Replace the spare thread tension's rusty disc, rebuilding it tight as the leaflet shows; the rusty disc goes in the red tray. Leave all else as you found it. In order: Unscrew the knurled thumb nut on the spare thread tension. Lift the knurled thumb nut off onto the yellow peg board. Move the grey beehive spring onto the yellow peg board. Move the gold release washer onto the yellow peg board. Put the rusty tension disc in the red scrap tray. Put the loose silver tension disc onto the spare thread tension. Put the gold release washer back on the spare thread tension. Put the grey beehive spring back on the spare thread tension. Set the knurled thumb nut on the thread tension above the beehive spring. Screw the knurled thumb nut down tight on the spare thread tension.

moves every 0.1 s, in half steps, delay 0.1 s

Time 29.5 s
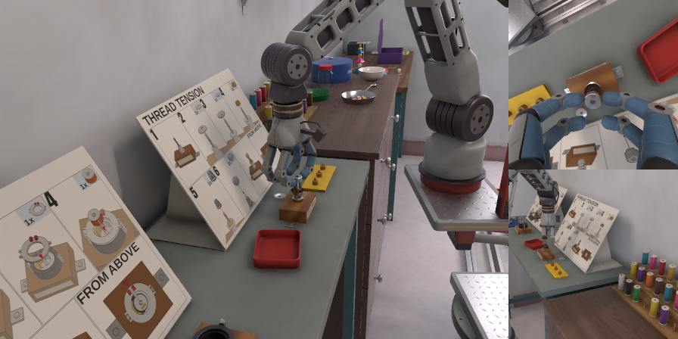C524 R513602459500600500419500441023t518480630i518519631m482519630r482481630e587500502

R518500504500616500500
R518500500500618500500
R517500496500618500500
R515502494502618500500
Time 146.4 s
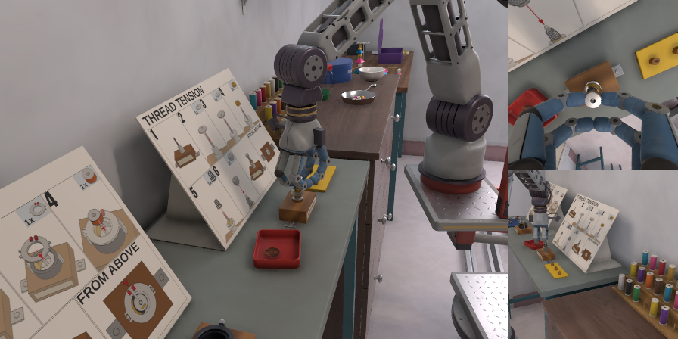C524 R518602452500600500569500572017t519484631i518517631m482507627r482493627e589500499

R504500502500476500500i500501500
R503500504500456500500t500499500m500502500r500498500
R505500511500426500500i500501499m500502500r500498500
R504500515500402500500t500497499i500503499m500504500r500496500
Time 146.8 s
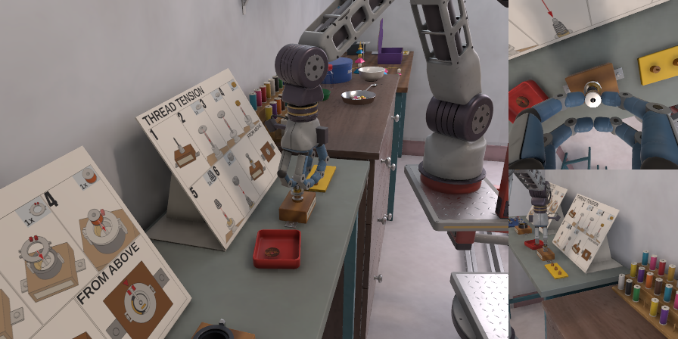C524 R519602453500600500549500587020t519482631i518518631m482509627r482491627e590499500

R502500516498390500500t500496499i500504499
R500500518498388500500i500503500m500503501r500497501
R496498518500388500500t499500500i500500501m500506502r500494502
R492498515500386500500t500502500i500498500m500506502r500494502
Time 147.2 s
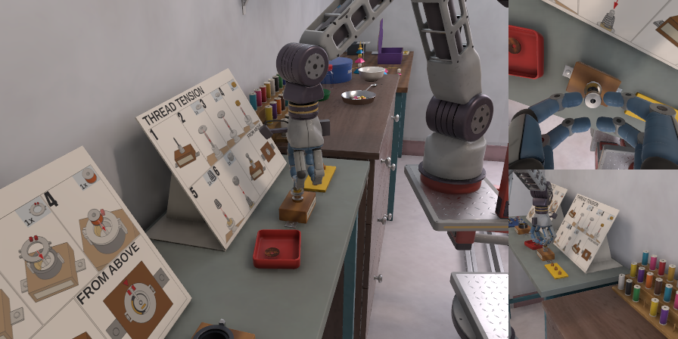C524 R520602457500600500471500596027t519478630i518522630m482512627r482488627e591498502

R488500513500386500500m500505502r500495502
R487500510500388500500t500501500m500503502r500497502
R485500508500388500500
R483500506498386500500m500502501r500499501
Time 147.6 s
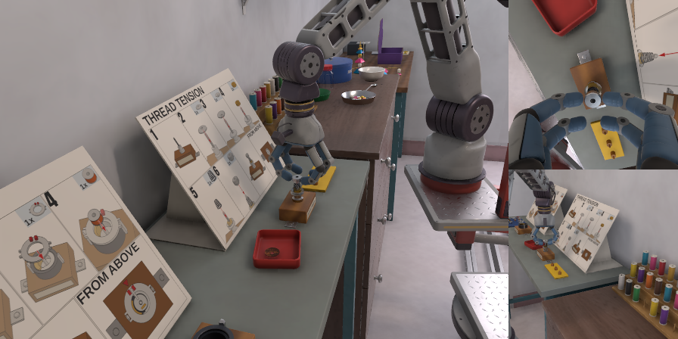C524 R517602459500600500409500542023t519480630i518520630m482518630r482482630e589499503

R484500502498386500500
R484500498500388500500r500499500
R485500494500388500500
R485500490500386500500
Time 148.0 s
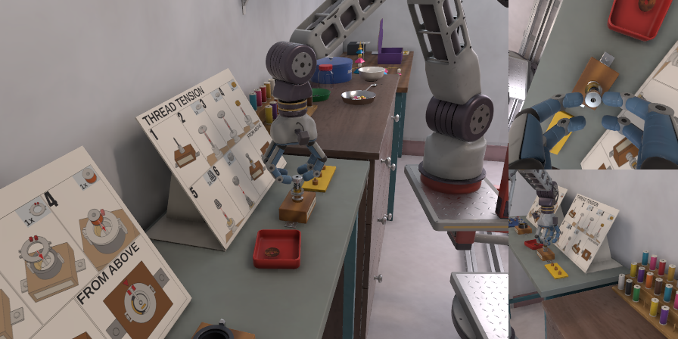C524 R513602460500600500408500460023t518480630i518520630m482519630r482481630e587500502

R487500488500386500500
R490500485500388500500
R494500483500388500500
R498498482500388500500
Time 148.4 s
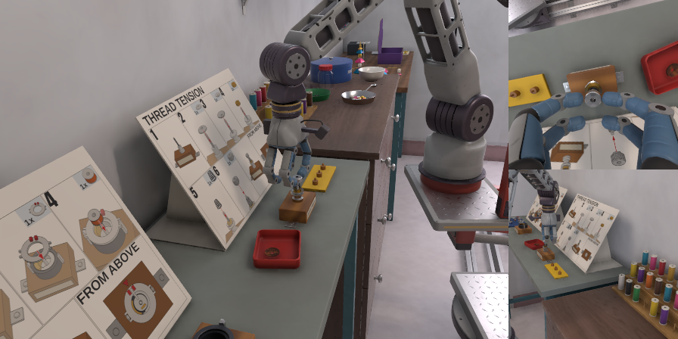C524 R511602457500600500469500405023t518480630i518520630m482519630r482481630e585502500

R502498482500386500500
R504500484500386500500
R508500487500388500500
R512500487498388498500
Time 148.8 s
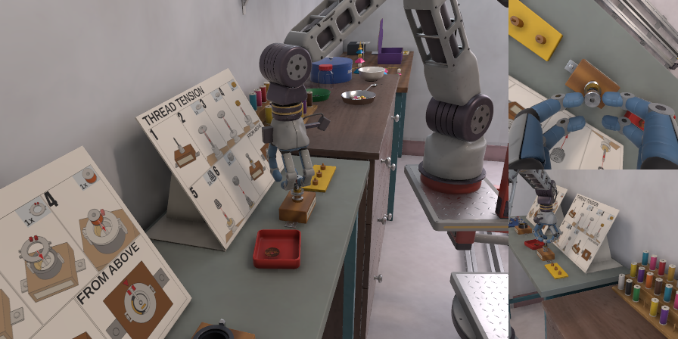C524 R511602453500600500551500414023t518480630i518520630m482519630r482481630e585502499

R513500489498388498500
R515500492500386500500
R517498494500386502500
R516498498500392500500
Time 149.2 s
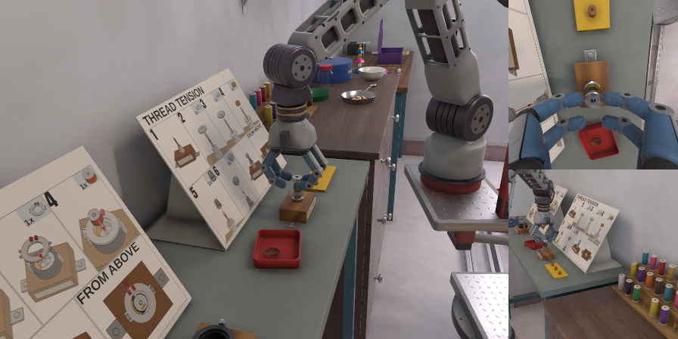C524 R515602451500600500598500481023t518480630i518520630m482519630r482481630e587501498

R512500501500422500500
R508500501500452500500
R504500500500476500500
R500500500500490500500
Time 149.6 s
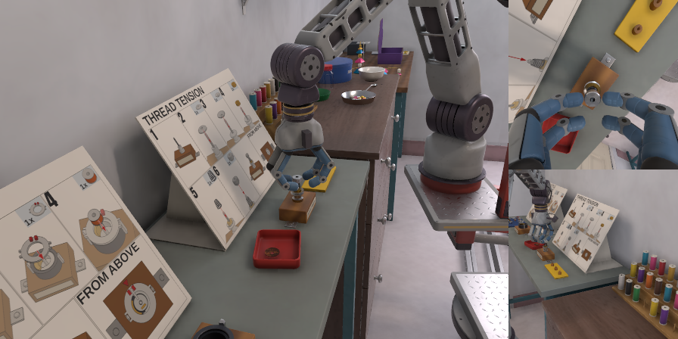C524 R517601451500600500595500532023t518480630i518520630m482519630r482481630e588500499

hold
R500500500
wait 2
Rt500502500i500498500m500498500r500502500
R500500500500502500500t500505500i500495500m500495500r500505500
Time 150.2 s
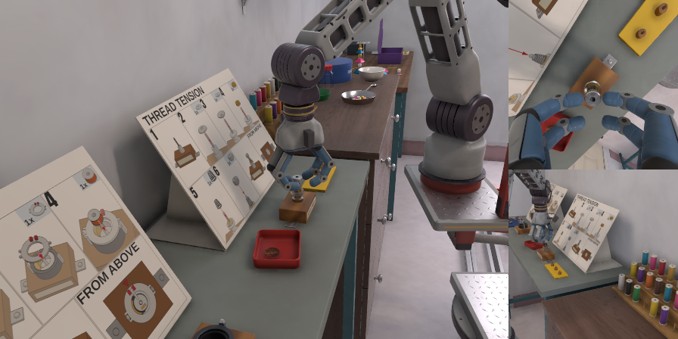C524 R517601451500600500594500534022t518481630i518519630m482519630r482481630e588500499

R500500500500504500500
R498500500500508500500t500499500i500498500m500495500r500505500
R498500500500518500500i500501500m500495500r500505500
R496500500500534500500m500495500r500505500
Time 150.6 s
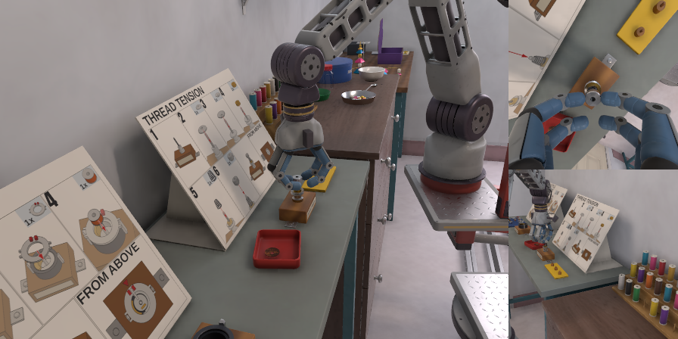C524 R517601451500600500596500527020t518481631i518518631m482513630r482487630e588501499

R490500499500568500500t500506497i500490495m500493496r500507496
R484502500500600500500t500514493i500480489m500484489r500516489
R481500504500616500500t500518489i500474483m500480484r500520484
R483500508500618500500t500517491i500476485m500484489r500516489
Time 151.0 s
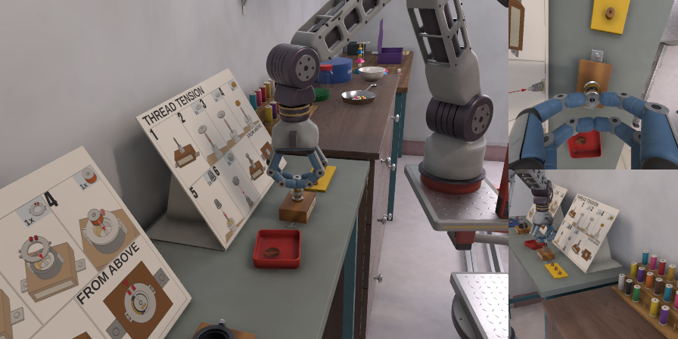C524 R514602451500600500593500462016t519483630i518516630m482506627r482494627e586502498

R486500512500618500500t500518490i500474484m500483489r500517489
R488500515500618500500
R492500517502618500500i500473483
R496502518502620500500
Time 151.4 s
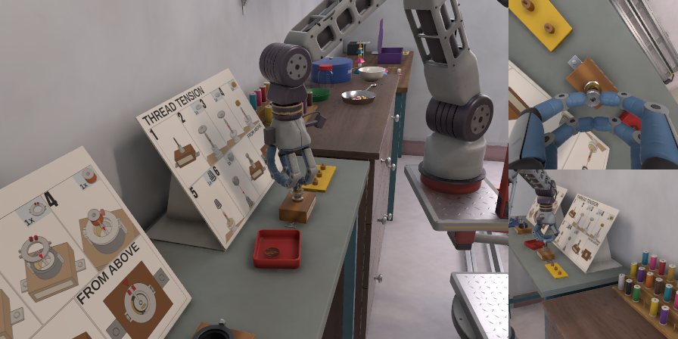C524 R511601454500600500530500405016t519484631i518516631m482506628r482494627e585502499

R500502518500620500500t500516490i500475484m500484489r500516489
R504502519500618500500i500476485r500515490
R508500517502618500500t500515491m500485490
R512500514502618500500i500476486m500486490r500514490
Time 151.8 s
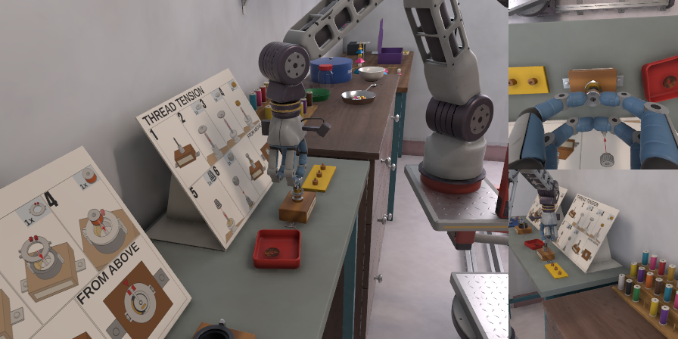C524 R512601458500600500445500417016t519484631i518516631m482506628r482494628e586501501

R515502512500618500500t499514491i500477486
R517502508500618500500
R518500504502620500500
R518500502502618498500
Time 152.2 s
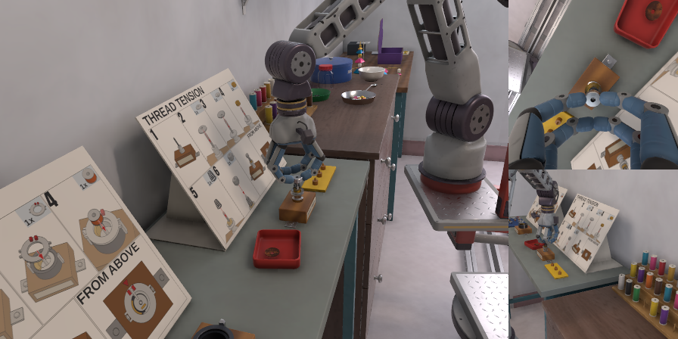C524 R515601460500600500400500490016t518484631i518516631m482506628r482494628e588499503

R516500498500608500500
R515502496500598500500
R513502495500586500500
R511500493500578498500
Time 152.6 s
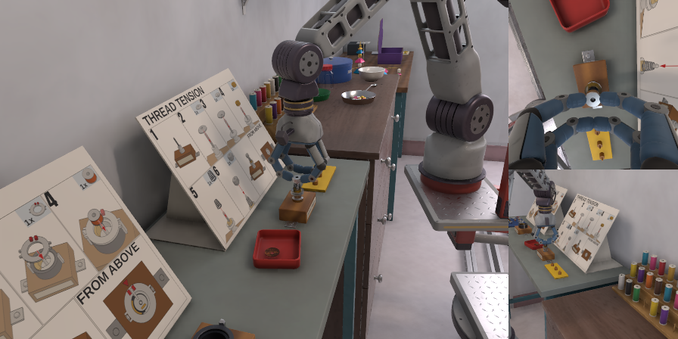C524 R518602459500600500420500560016t518484630i518516631m482506628r482494628e590498503

R509500493500570498500
R507500493500564500500
R505500493502558500500
R503500492500554500500
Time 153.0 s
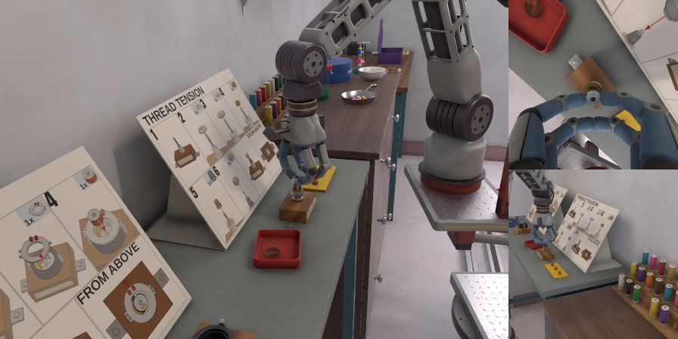C524 R519602458500600500457500590015t518484630i518516631m482506628r482494628e591498502

R503500492500548500500
R503500494500542500500
R500500496500530500500
R500500496500518500500
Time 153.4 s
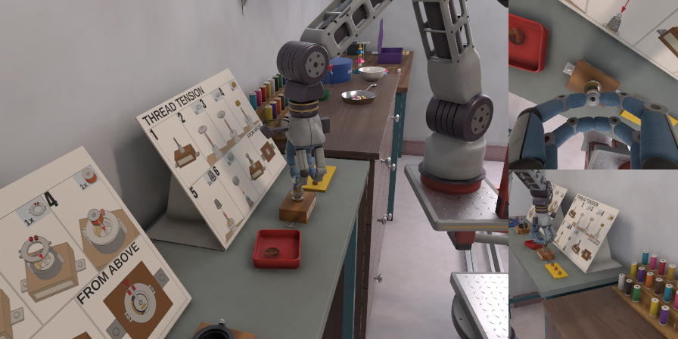C524 R520602456500600500485500599016t518484631i518516631m482506628r482494628e591498502

R500500500500500500500
hold
hold
hold
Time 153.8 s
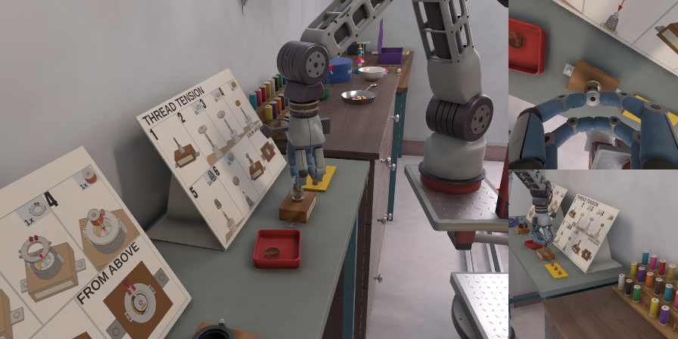C524 R520602456500600500485500599016t518484631i518516631m482506628r482494628e591498502

hold
R500500500500500500500t501513492i500480488m500488492r500512492
Rt500506497i500490496m500494497r500506497
Rt499500500i500499500m500499500r500501500
R500500500500500500500t500499500i500501500m500501500r500499500
Rt500499500
Rt500499499m500501499r500499499
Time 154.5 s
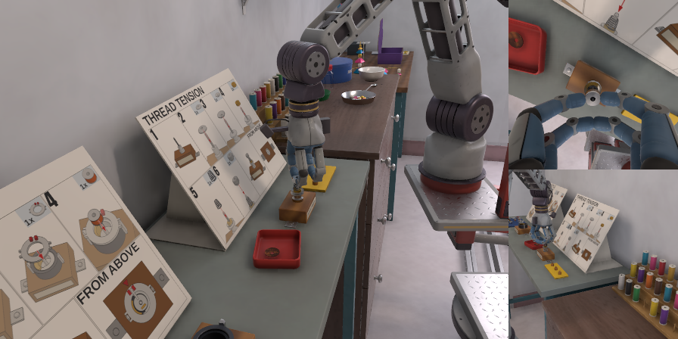C524 R520601456500600500484500599019t518483631i518518631m482507628r482493628e591498502

Rt500498500i500501500m500502500r500498500
Rt500495499i500505499m500507500r500493500
Rt501494500i500508499m500512502r500488502
Rt500497500i500506499m500511502r500489502
Rt500504500i500498500m500505502r500495502
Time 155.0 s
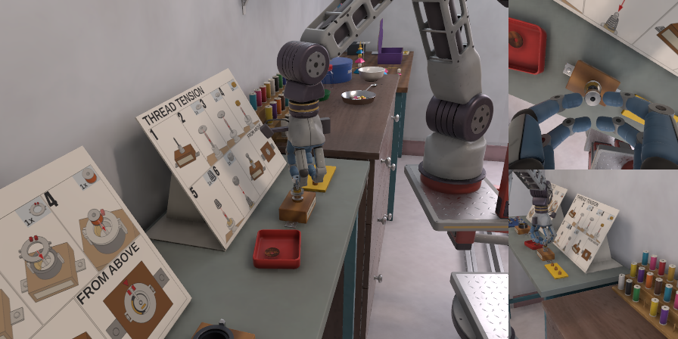C524 R520602456500600500484500599030t518477631i518523631m482516629r482485629e591498502

R500494500t500501500i500499500m500504501r500496501
R500486500t500497500i500503500m500506501r500494501
R500472500t500492500i500508500m500510500r500490500
R502458502t500490502i500511503m500511501r500488501
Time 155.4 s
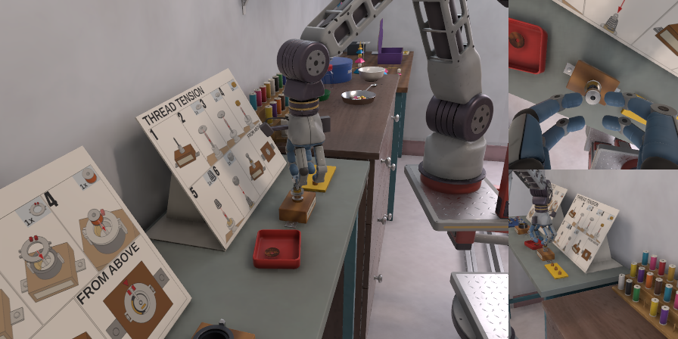C524 R520599456500600500484500599032t518477631i518524631m482522630r482478630e592498502

R511448507495496507500t500489505i500511507m500512505r500488505
R524446517490490515500t500489510i500510510m500512510r500488510
R533444524487486521500t500490512i500511513m500510512r500490512
R535448524487484523500i500507509m500508510r500493510
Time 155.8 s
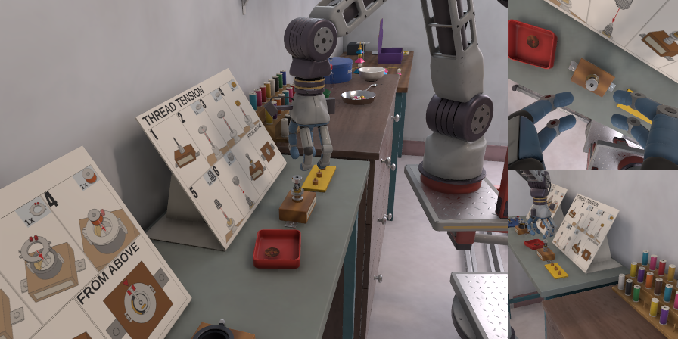C524 R523588459492600495479503598059t518463639i518538639m482537638r482462638e604492510

R537450525489486523500i500503504
R534456522489488521500t500499501m500501502r500499502
R524468517492490517500
R515480512497494512500
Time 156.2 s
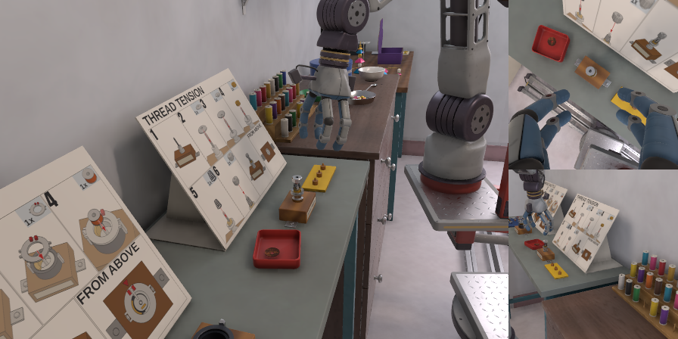C524 R530578463477596485469507595069t518458645i518543646m482543645r482457645e621489521

R507490505
R502496500500498502500t500499500
R500500500
hold
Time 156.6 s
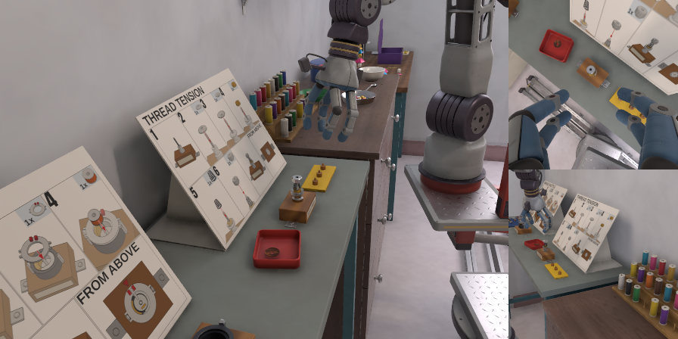C524 R531576464473595484466506594069t518457645i518543645m482543645r482457645e623488522

hold
hold
hold
hold
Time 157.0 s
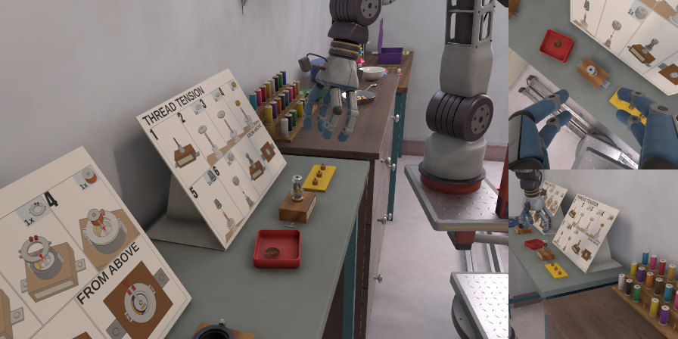C524 R531576464474595484466506594070t518457645i518543645m482543645r482457645e623488522

hold
hold
hold
hold
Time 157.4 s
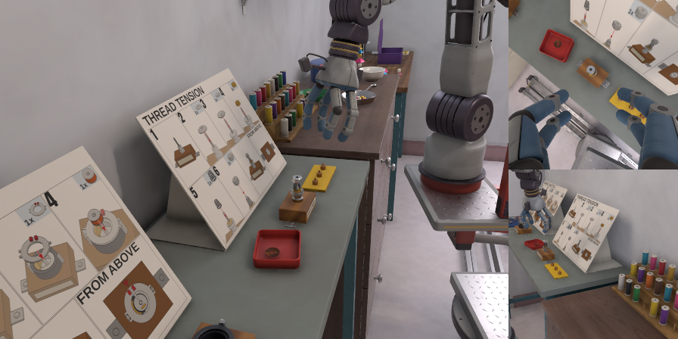C524 R531576464474595484466506594070t518457645i518543645m482543645r482457645e623488522

done
